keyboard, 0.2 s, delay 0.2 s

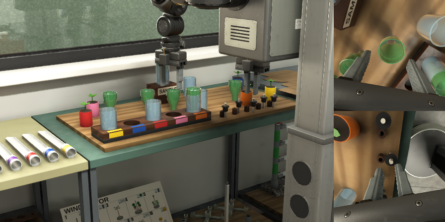R 293 422 1651, 0 100 -1, 77 0 -63, 22. L 10 402 1682, 0 100 0, 75 0 -66, 67. Base. Camera 518, 0 29 96, 100 1 0

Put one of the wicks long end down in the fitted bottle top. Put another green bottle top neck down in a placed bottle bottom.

-
